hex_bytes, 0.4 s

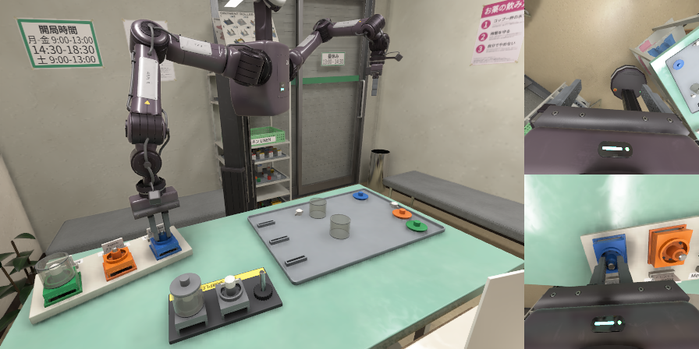R -291 377 586, 0 100 0, -84 0 -54, 20. L 521 76 1239, 0 100 0, -38 0 -93, 110. Base. Camera 452, -2 35 94, 100 5 0

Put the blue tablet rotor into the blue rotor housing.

800800800800800800AEC800800800800800800000800800800
